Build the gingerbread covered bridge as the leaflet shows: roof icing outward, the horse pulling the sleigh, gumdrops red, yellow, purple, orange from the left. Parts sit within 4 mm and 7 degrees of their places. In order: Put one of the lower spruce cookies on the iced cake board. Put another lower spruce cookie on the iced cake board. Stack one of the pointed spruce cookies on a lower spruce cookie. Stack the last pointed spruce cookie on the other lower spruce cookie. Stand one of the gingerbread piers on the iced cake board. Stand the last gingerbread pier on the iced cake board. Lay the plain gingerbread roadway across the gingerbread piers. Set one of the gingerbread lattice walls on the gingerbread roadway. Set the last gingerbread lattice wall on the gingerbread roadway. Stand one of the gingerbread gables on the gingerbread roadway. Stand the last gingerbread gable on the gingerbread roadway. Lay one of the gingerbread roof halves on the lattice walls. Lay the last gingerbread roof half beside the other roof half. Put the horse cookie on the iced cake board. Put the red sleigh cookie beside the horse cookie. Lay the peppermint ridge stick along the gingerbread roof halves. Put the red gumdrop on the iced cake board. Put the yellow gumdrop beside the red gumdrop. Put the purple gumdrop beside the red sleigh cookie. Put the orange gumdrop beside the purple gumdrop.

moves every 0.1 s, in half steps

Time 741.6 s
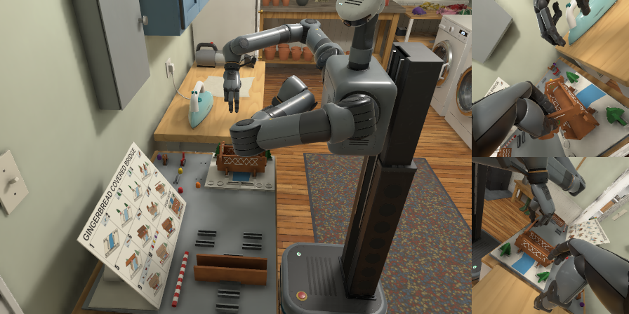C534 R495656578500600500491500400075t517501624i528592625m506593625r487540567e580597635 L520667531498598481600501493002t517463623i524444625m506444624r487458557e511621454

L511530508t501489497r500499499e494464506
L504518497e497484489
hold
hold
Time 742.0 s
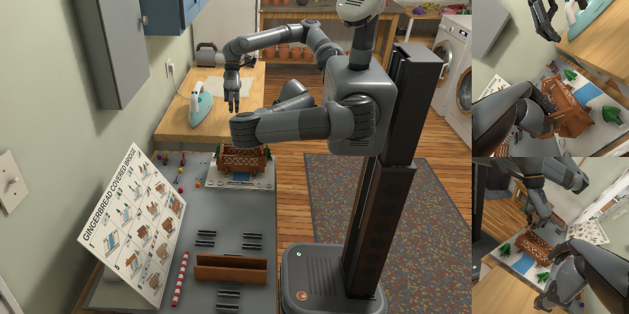C534 R495656577500600500491500400075t517501624i528592625m506593625r487540567e580597635 L521670531499598482600500494002t516463623i524444625m506444625r486457556e510617457

L504500502
hold
hold
L504502502503502504500e499490493
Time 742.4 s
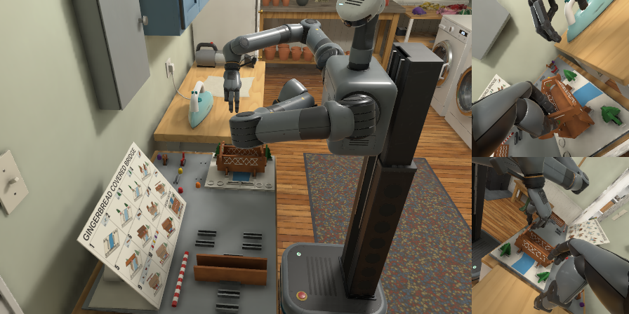C534 R495656578500600500491500400075t517501624i528592625m506593625r487540567e580597635 L521670531499598482600500494002t516463623i524444625m506444625r486457556e510617457

L503504506502504508500e497480496
L505506507502504508500e497472501
L503508506502502505500e497476496
L503510504e498482495
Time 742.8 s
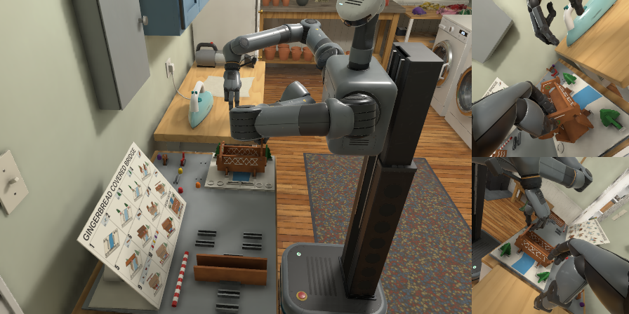C534 R495656578500600500491500400075t517501624i528592625m506593625r487540567e580597635 L520671533493598484599506491002t516463623i524444625m506444625r486457556e510612459

L503510499e499480497
L504512497e498478495
L503512499e498482495
L503512499e497484494
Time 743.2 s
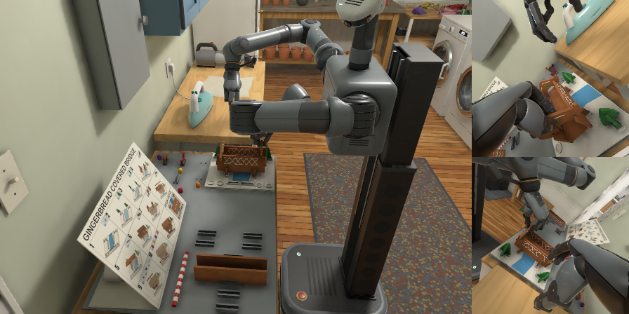C534 R495656578500600500491500400075t517501624i528592625m506593625r487540567e580597635 L520674532493598484599506491002t516463623i524444625m506444625r486457556e510608460

L503512499e499484493
L503512499e500480496
L503512499e500482496
L503510499e499488493
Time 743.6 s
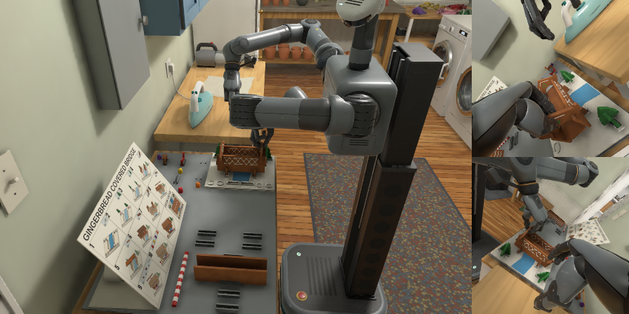C534 R495656578500600500491500400075t517501624i528592625m506593625r487540567e580597634 L520676532493598484599506491002t516463623i524444625m506444625r486457556e510605462

L504512500e499498493
L504512500e499506490
L503510499
L503508499
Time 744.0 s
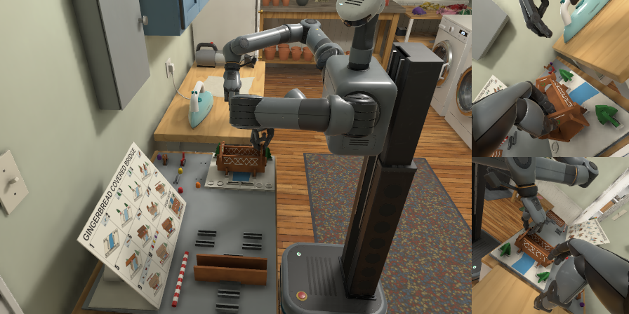C534 R495656578500600500491500400075t517501624i528592625m506593625r487540567e580597635 L520678532493598484599506491002t516463623i524444625m506444625r486457556e510605462

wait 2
Lt501491497
Lt500496499i500503499m500502499
Lt500501500i500499500m500499500
Lt500501500
Lt500502500i500498500m500498500
Lt500502500i500498500m500498500
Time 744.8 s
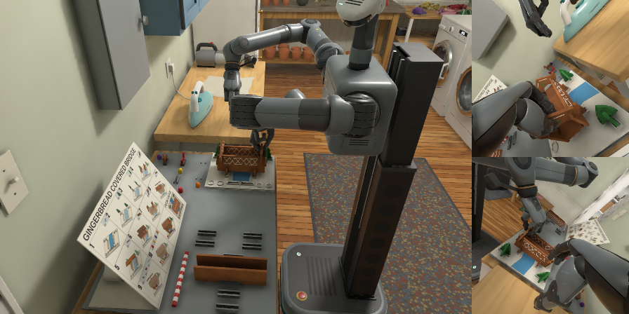C534 R495656578500600500491500400075t517501624i528592625m506593625r487540567e580597635 L520678532493598484599506491006t516465624i524443625m506443625r486457556e510605462

Lt500504500i501495500m500495500r500500501
Lt500505500i501493500m500494500r500501505
Lt501504500
Li500497500r500501505
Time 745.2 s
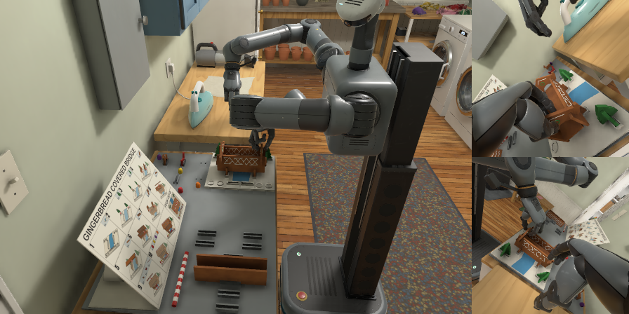C534 R495656578500600500491500400075t517501624i528592625m506593625r487540567e580597635 L520678532493598484599506491017t516470624i525436625m506437625r487458560e510605462

Lr500501505
L503486499r500501504
L503468499r500501503
L499462488500504500500r500501502
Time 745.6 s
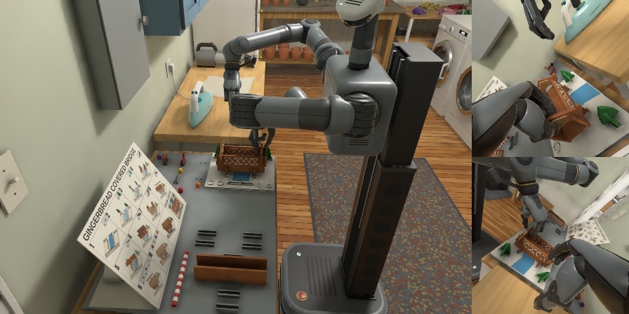C534 R495656578500600500491500400075t517501624i528592625m506593625r487540567e580597635 L520675532493598484599506491018t517470624i525435625m506436625r487459565e510604461

L494466474500508500500
L487480466501510498500
L485496460501512498500
L483506459501514498500e509482425
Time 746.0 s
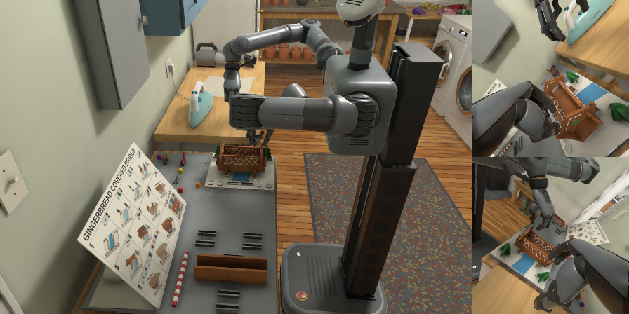C534 R495656578500600500491500400075t517501624i528592625m506593625r487540567e580597634 L517670525493599485599505484018t517471624i525435625m506436625r487460566e510600450

L486508463501516498500e512510420
Re473522499 L489506467501516498500e517590402
L492504473503514499500e533662402
Re472516496 L488506471503508499500e556678417
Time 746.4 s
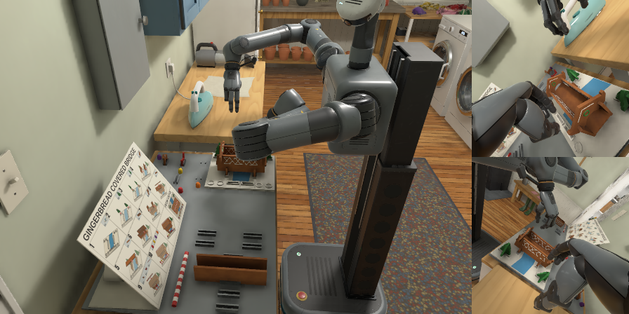C534 R495656578500600500491500400075t517501624i528592625m506593625r487540567e580597635 L514671518492599487596504472018t517471624i525435625m506436625r487460566e514617432

L488508471502506501500e568654437
L490506472502508501500e576622452
L493506476500510500500e575602463
L493504476500508500500e572586476
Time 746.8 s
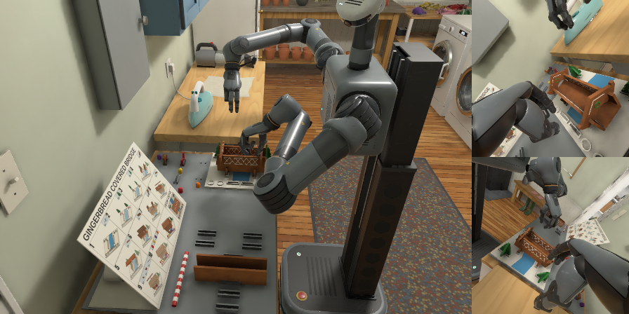C534 R495656578500600500491500400075t517501624i528592625m506593625r487540567e580597634 L511672511493599487594503467018t517471624i525435625m506436625r487460566e530646421

L491504475502508501500e574576481
L488506468502512501500e593582487
L482506454502518501500e625598500
L476508439502520501500e641594517
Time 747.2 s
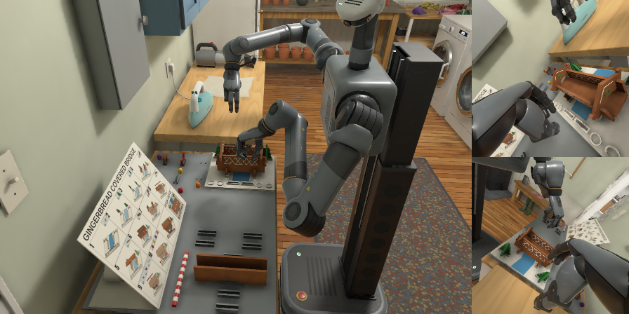C534 R495656578500600500491500400075t517501624i528592625m506593625r487540567e580597634 L507674503493599489591502458018t517471624i525435625m506436625r487460566e552665418

L472510430502522501500e631574530
L465510417502528501500e609548530
L461514404502534501500e572516502
L463516396503536499500e537490470
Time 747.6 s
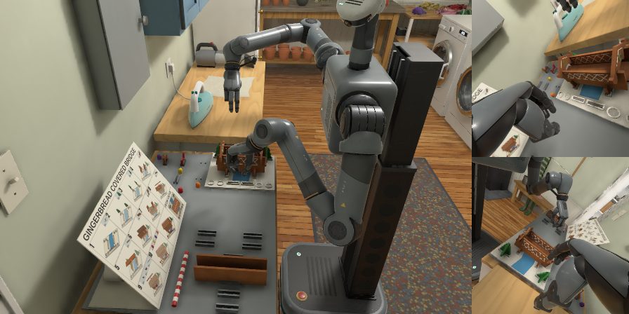C534 R495656578500600500491500400075t517501624i528592625m506593625r487540567e580597634 L499677485493599491580500440018t517471624i525435625m506436625r487460567e579676421

L471516393501538498500e517478457
L480522389501538498500
L495524388501540498500
L510524389500542496500
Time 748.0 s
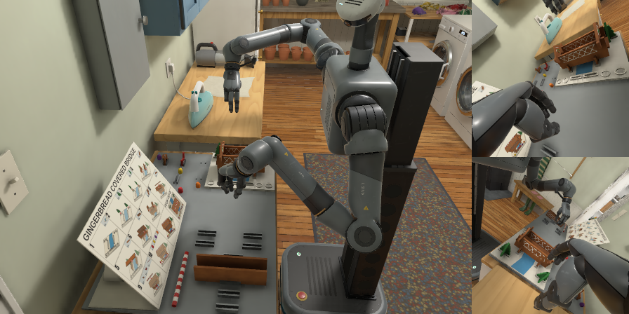C534 R495656578500600500491500400075t517501624i528592625m506593625r487540567e580597634 L495681461493600495558500419018t517471624i525435625m506436625r487460567e587670410

L522524389500542496500e506476469
L530522391502542496500e505470466
L535522394503542495500e498466462
L538524393501542494500e486470467
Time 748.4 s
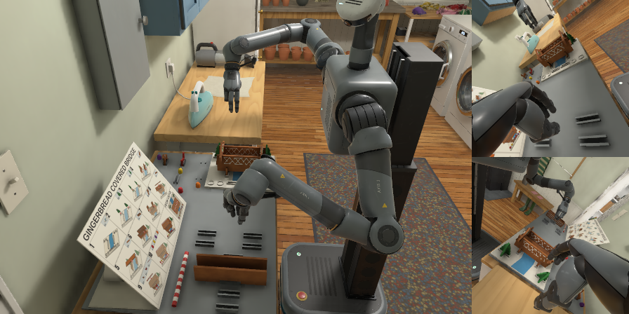C534 R495656578500600500491500400075t517501624i528592625m506593625r487540567e580597634 L501685437495600498529500404018t517471624i525435625m506436625r487460567e594663403

L536524396501540494500
L532524404501538494500
L528522415500534496500e471462466
L523516437500526496500e474454461
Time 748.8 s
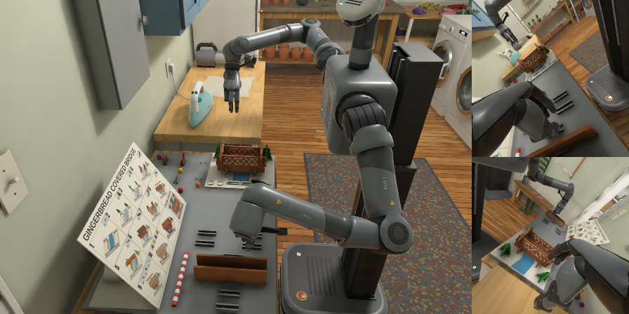C534 R495656578500600500491500400075t517501624i528592625m506593625r487540567e580597634 L507689417497600501501501400018t517471624i525435625m506436625r487460567e595657397

L517510459500516496500e472462469
L510506481499508497500e473480483
L505504496498502499500
hold
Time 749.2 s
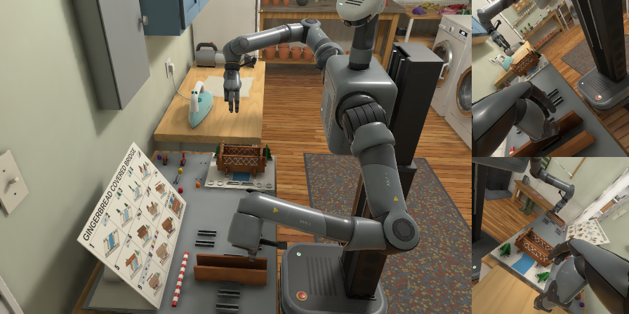C534 R495656578500600500491500400075t517501624i528592625m506593625r487540567e580597634 L509690411499600501493501400018t517471624i525435625m506436625r487460566e595651393

hold
hold
L502512496498500499500
L502524492499502497500
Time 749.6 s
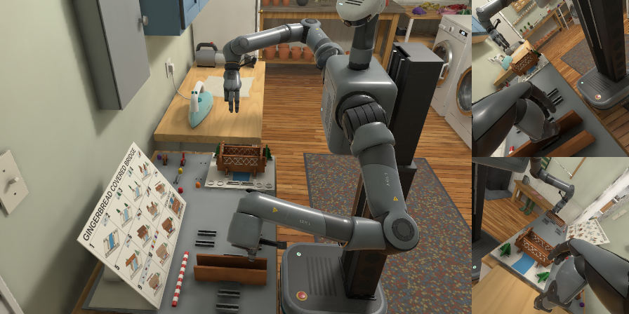C534 R495656578500600500491500400075t517501624i528592625m506593625r487540567e580597634 L509691411500600500493500400018t517471624i525435625m506436625r487460566e595651393

L501528494
L501528498498500499500t500497500i500504500m500503500
L503518499t500495500i499507500m500505500
L504508500t500495500m500505500
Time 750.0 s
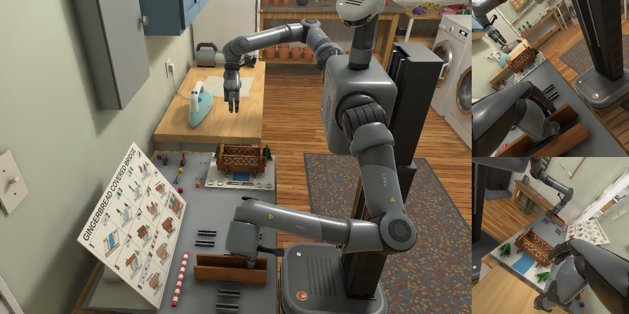C534 R495656578500600500491500400075t517501624i528592625m506593625r487540567e580597634 L509696410501600499493500400013t517468624i525439625m506438625r487460567e594652393

L504504500t500495500i499507499m500505500
Lt500495500i499507499m500505500
Lt500495500i499506500m500505500
Lt500500499i500500499m500506500
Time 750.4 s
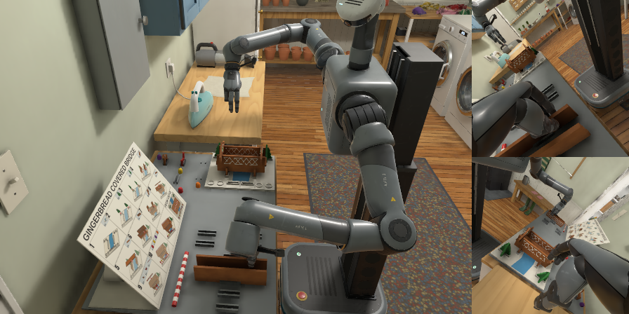C534 R495656578500600500491500400075t517501624i528592625m506593625r487540567e580597634 L509697410501600499493499400004t517465624i524445626m506444625r487460567e594652393

Lt500493498i500503499m500502499
Lt501485495i499507497m500505497r500500498
Lt503477492i499510496m500507495r500500497
Lt503478491i499511495m500509494r500500497
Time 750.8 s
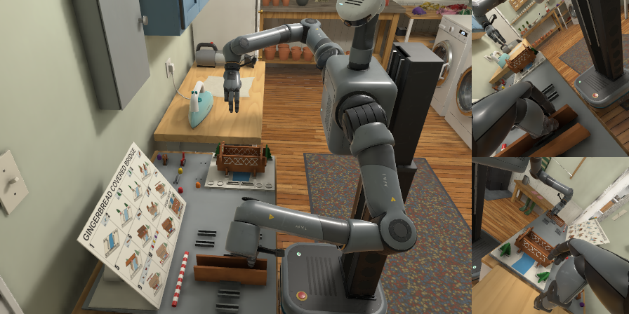C534 R495656578500600500491500400075t517501624i528592625m506593625r487540567e580597634 L509697410501600499493499400002t517463624i524445625m506445625r487460565e594652393

R504500497 L504498502t503478491i499512495m500510494r500500497
R502500479497500501500 L503486499t503479492m500510495r500500497
R501500455495500502500 L504472500r500500497
R502498426490500501500 L504462514507500499500r500500497
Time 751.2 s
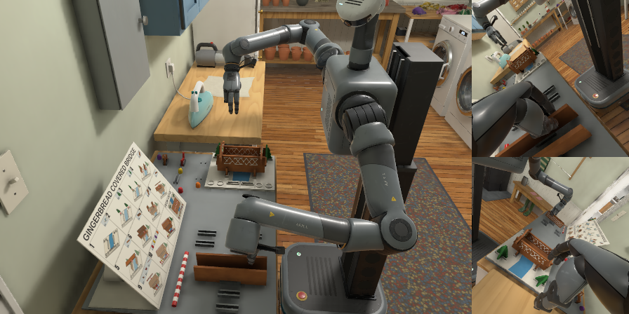C534 R495656573500600498491498400075t517501624i528592625m506593625r487540567e578598634 L509694410501600499493499400001t517463623i524445625m506444625r487460561e594652393

R501496401486500501500 L504460530519500499500e473490492
R500496386483500502500 L506462556533500498500r500499498e474492493
R500498382483500502500 L508464577546500495500e473514508
R500496382483500502500 L509464589553500495500e471536523
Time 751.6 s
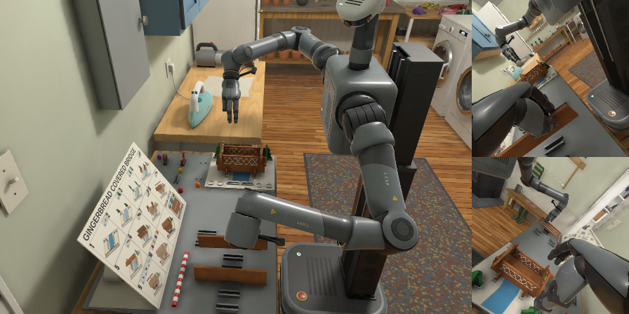C534 R494655548499599487492487401075t517501624i528592625m506593625r487540567e569605633 L510685422503598522493522403001t517463623i524445625m506445625r487459558e594651393

R502496383483500502500 L509462593556500496500r500499498e474544531
R500496382483500502500 L509464596556500496500
R500496382482500504500e422542455 L509464596556500496500
R500498382482502504500e423534449 L508464595556500496500
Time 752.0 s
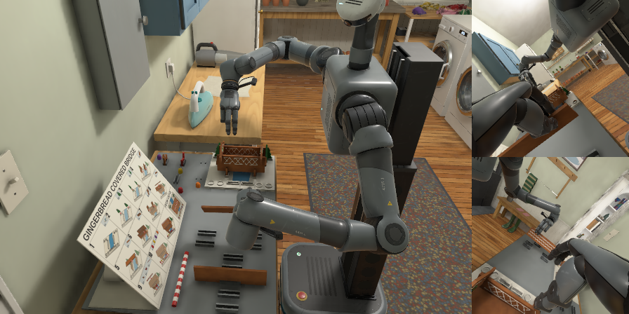C534 R494654522499597475492475404075t517501624i528592625m506593625r487540567e555612626 L511676444505580559495560420001t517463623i524445625m506445624r487458557e594661400

R499498381483502502500e424538443 L509466593555500496500
R499498381483500502500e424538434 L509470589550500495500
R499500384482500504500e432536432 L508474577545500497500e481550565
R501512402485502503500e447534439 L507480558535500498500
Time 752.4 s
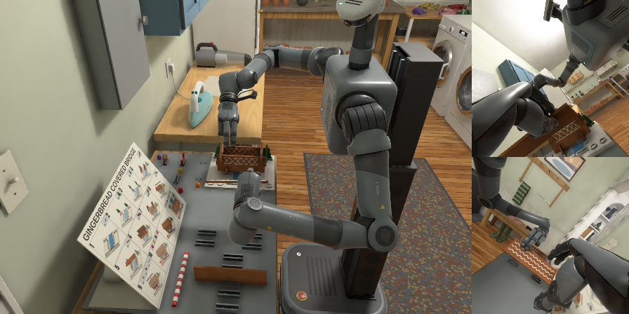C534 R493653495498593463493463408075t517501624i528592625m506593625r487540567e540618614 L512668465508553585497585447001t517463623i524445625m506445624r487458556e594671412

R501528428489502503500 L506486540523500499500
R500538454 L504494518512498499500
R503540474
R504526488
